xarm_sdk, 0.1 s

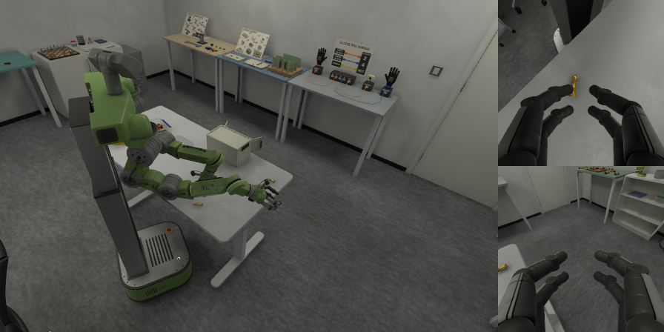R 600 -475 232, 82 -20 -54, -24 -97 0, 40, tips 18 -28 147, 18 28 146, -18 28 147, -18 -28 146. L 324 -150 99, -29 14 -95, 37 93 2, 23, tips 18 19 147, 18 -19 147, -18 -19 147, -18 19 147. Base. Camera 14 -1196 1202, 38 66 -64, 89 -45 6
right.set_servo_cartesian([599.6, -474.6, 231.9, 179.9, -57.5, -13.9])
right.set_gripper_position(268)
right.move_thumb(18.4, -27.7, 146.7)
right.move_index(18.4, 28.1, 146.5)
right.move_middle(-18.4, 27.6, 146.5)
right.move_ring(-18.4, -28.0, 146.5)
left.set_servo_cartesian([324.5, -150.2, 98.6, 178.6, -18.8, 158.8])
left.set_gripper_position(152)
left.move_thumb(18.4, 19.3, 146.8)
left.move_index(18.4, -19.2, 146.6)
left.move_middle(-18.4, -19.2, 146.5)
left.move_ring(-18.4, 19.3, 146.6)
base.move(0.0, 0.0, 0.0)

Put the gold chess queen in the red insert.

right.set_servo_cartesian([599.8, -474.7, 232.6, 179.7, -57.5, -13.6])
left.set_servo_cartesian([309.5, -164.4, 66.2, 179.9, -23.3, 151.3])
left.set_gripper_position(151)
left.move_thumb(18.4, 19.5, 146.7)
left.move_index(18.4, -18.5, 146.6)
left.move_middle(-18.4, -18.4, 146.4)
left.move_ring(-18.4, 19.4, 146.7)
